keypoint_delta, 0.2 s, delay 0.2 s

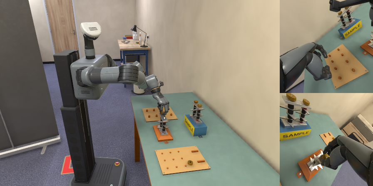R 151 598 1042, 0 100 0, 57 0 -82, 19, tips 17 27 124, 25 61 124, 6 64 124, -14 43 56. L 80 550 1277, 0 100 0, -99 0 -16, 15, tips 17 -25 108, 26 -69 109, 6 -44 75, -13 -40 67. Base. Camera 754, 0 40 91, 100 0 0

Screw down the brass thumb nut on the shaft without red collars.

R499500500510500489485500509t500510497i500497499m500494498r500500500 L500500500t500501500i500501500m500500500r500500499 B500500500
